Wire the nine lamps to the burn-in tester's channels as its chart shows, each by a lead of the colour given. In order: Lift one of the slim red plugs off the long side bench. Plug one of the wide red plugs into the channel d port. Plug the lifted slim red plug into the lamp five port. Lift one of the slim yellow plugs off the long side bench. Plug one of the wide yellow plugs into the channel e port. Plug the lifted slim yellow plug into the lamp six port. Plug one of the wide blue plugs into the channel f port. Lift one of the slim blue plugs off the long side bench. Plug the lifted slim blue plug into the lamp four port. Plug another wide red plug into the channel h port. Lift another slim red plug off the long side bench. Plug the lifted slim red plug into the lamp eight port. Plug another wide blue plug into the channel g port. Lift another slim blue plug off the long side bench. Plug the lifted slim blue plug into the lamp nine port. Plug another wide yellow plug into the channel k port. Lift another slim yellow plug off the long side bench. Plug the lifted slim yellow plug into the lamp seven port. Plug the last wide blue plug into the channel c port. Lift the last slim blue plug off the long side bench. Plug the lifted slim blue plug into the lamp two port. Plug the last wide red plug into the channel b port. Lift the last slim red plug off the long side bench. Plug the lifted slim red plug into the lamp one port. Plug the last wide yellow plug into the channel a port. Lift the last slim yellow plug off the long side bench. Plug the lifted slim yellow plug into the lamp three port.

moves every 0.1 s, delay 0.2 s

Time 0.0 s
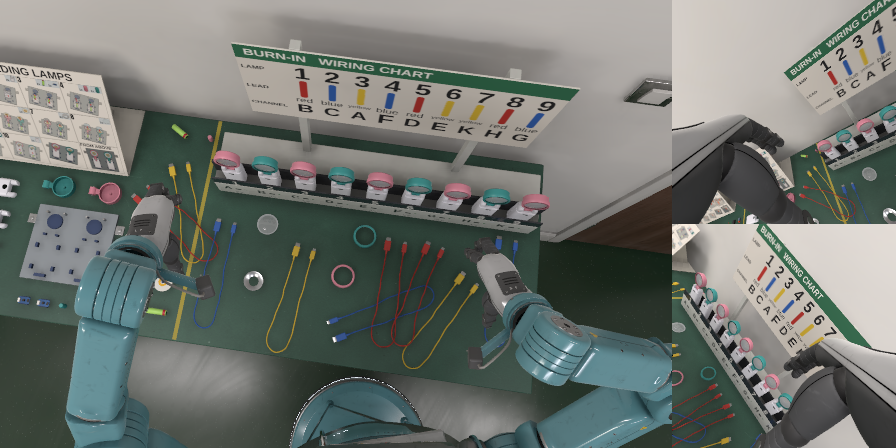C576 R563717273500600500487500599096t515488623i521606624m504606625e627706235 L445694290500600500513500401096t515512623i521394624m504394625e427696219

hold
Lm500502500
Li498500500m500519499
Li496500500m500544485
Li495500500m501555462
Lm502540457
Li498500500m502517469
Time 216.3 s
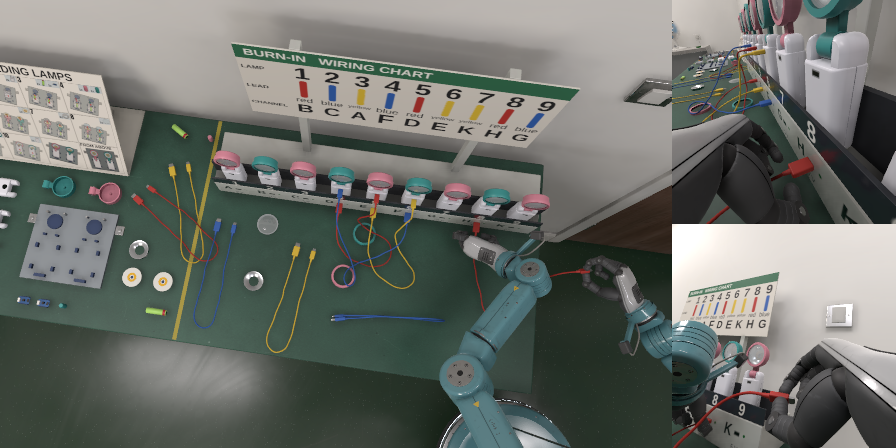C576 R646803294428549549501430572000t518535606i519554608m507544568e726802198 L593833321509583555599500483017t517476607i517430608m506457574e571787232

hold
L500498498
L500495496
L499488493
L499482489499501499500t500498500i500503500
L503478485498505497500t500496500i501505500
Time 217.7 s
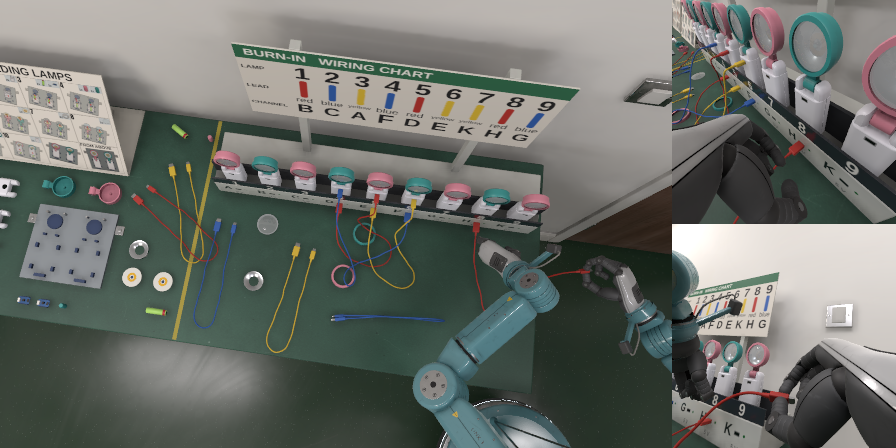C576 R646803294428549549501430572000t518535606i519554608m507544568e726802198 L607814308546583530582473450011t517472606i518436608m507457574e556781229

L525483492492521486500t500499501i500498501m500500501
L526482492492521486500t500499500
L526483491491520487500
L526483492491520487500
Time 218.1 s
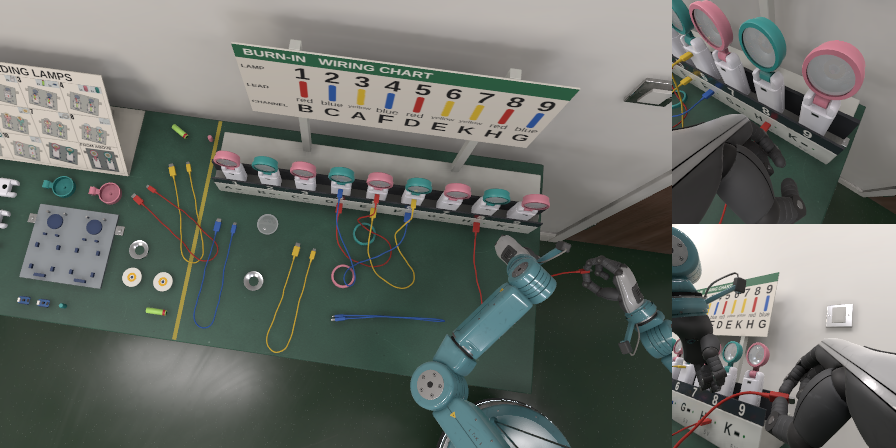C576 R646803294428549549501430572000t518535606i519554608m507544568e726802198 L619806304567574502556452433008t517470606i518437607m506457574e556778231

L526484492492520487500
L525488492493519488500
L525492491493517490500
L523500491495511493500
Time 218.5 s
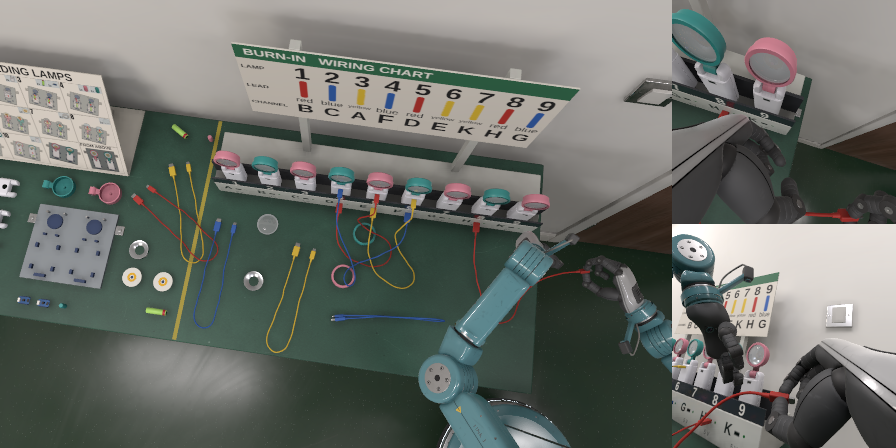C576 R646803294428549549501430572000t518535606i519554608m507544568e726802198 L629799299575561476528437428009t517470606i518436608m506457574e561777235

L519508492498506496500e508503501
L512510494
L507507496
L503504498499500500500
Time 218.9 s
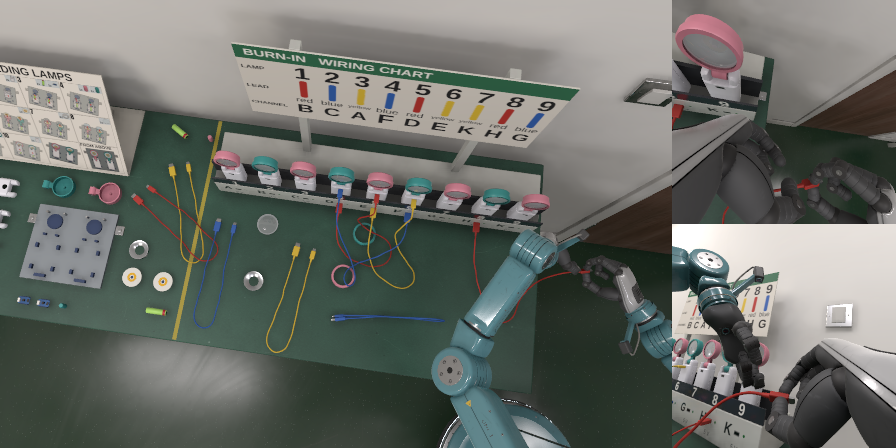C576 R646803294428549549501430572000t518535606i519554608m507544568e726802198 L639799294575550458507430429009t517470606i518436608m506457574e567777237

hold
L500500500500500500500
L500500500
L500501500
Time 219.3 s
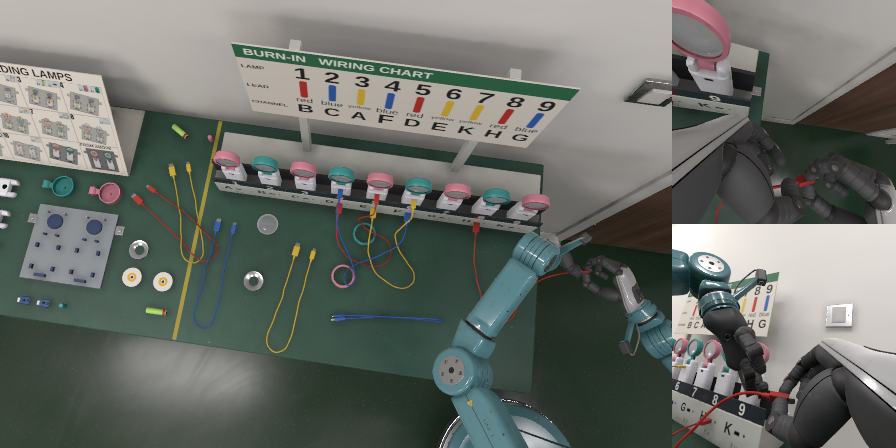C576 R646803294428549549501430572000t518535606i519554608m507544568e726802198 L640800294575550457507429430009t517470606i518436608m506457574e567778237

L502502499
L506504497499499500500
L510506495499499499500
L511508494499499499500
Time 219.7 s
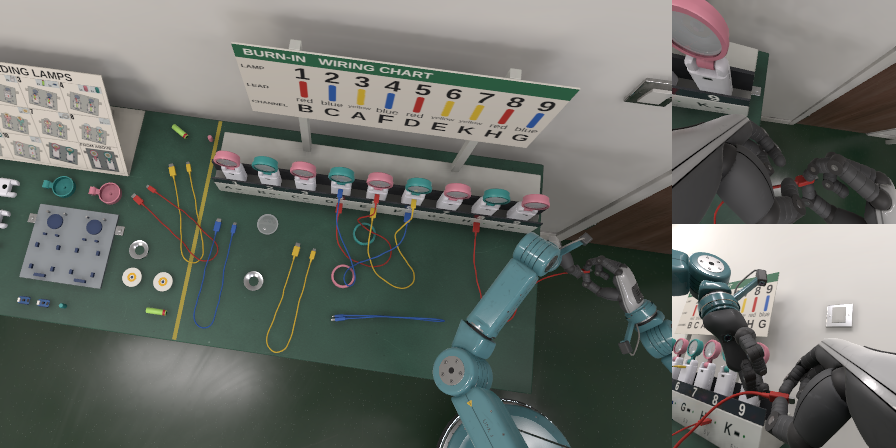C576 R646803294428549549501430572000t518535606i519554608m507544568e726802198 L641801293576550457508429430009t517470606i518436608m506457574e568778237

L510507494
L509506495
L507504496
L504503498
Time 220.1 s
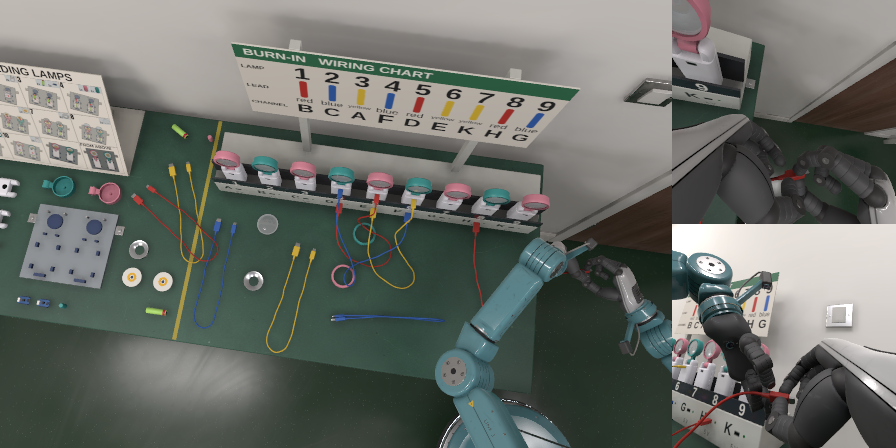C576 R646803294428549549501430572000t518535606i519554608m507544568e726802198 L645803291576549458507428431009t517470606i518436608m506457574e569780236

L502501499
hold
Lt500497500i500503500
Lt500495500i500505500
